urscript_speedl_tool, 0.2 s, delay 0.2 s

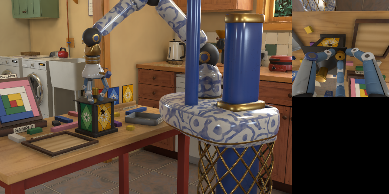R -212 277 1422, -1 99 10, -95 3 -32, 33, tips 0 -24 146, 21 12 147, -21 13 147. Base. Camera 441, 0 19 98, 100 0 0

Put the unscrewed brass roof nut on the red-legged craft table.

speedl(in_tool([0.000, 0.001, -0.002, -0.01, 0.00, 2.13]), a=5)
rq_move(196)
set_thumb([0.000, 0.000, 0.000])
set_index([0.000, 0.000, 0.000])
set_middle([0.000, 0.000, 0.000])
set_base([0.000, 0.000, 0.00])
